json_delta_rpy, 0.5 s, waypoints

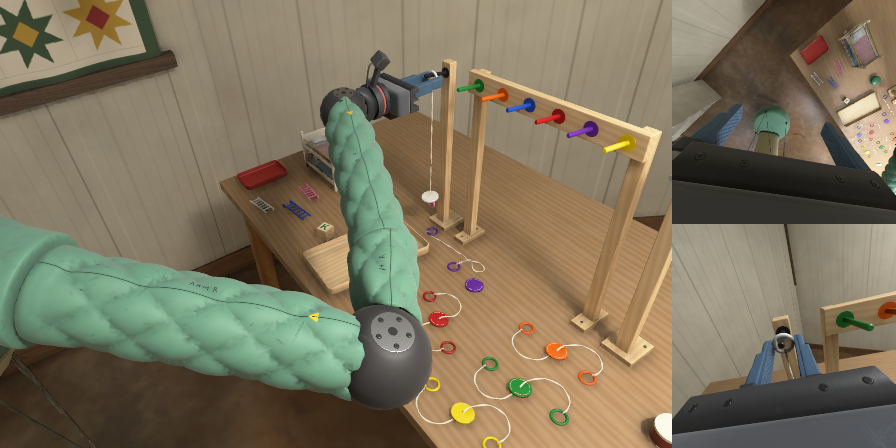R 812 -685 392, 78 -62 0, -62 -78 1, 29. L 806 -3 606, 0 0 -100, 0 -100 0, 110. Camera -134 -871 781, 72 33 -61, 34 -93 -10

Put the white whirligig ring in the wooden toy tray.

{"right": {"position": {"x": -7.9, "y": 6.4, "z": 6.6}, "rotation": {"roll": 0.7, "pitch": -0.3, "yaw": 0.0}, "grip": 0.00}, "left": {"position": {"x": 0.1, "y": 0.0, "z": -0.1}, "rotation": {"roll": -0.1, "pitch": 0.0, "yaw": 0.0}}}
